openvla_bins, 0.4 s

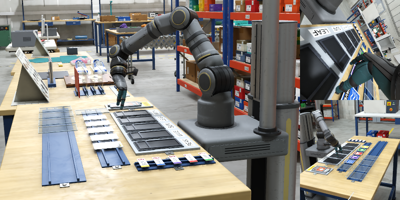R -117 19 1763, -15 98 16, 22 18 -96, 50, tips 13 -4 105, 13 81 106, 5 37 62. Base. Camera 423, -2 -98 -20

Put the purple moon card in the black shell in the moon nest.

89 146 81 129 129 121 160 128 129 127 128 128 128 128 128 128 128 128 128
